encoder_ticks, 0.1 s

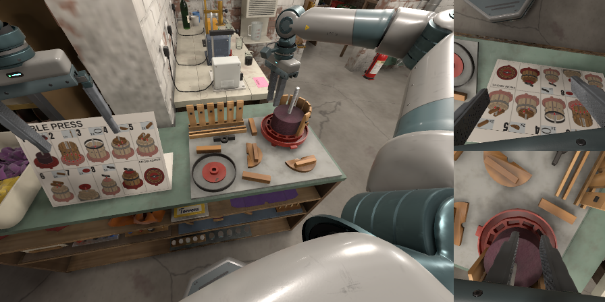R joints 116 63 -115 96 -79 87 -59, 585 -469 214, -1 0 -100, 100 -2 -1, 33. L joints 112 35 -88 111 -68 97 -103, 520 143 334, 0 0 -100, 0 100 0, 128. Torso joints 668. Base. Camera 125 -35 609, 58 -28 -76, -44 -90 0
3366,2763,735,3136,1153,3042,1374,33,3321,2451,1045,3309,1272,3152,877,128,668,0,0,2048

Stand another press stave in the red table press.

3327,2671,735,3039,1173,3001,1431,33,3321,2451,1046,3309,1273,3152,877,128,668,0,0,2048
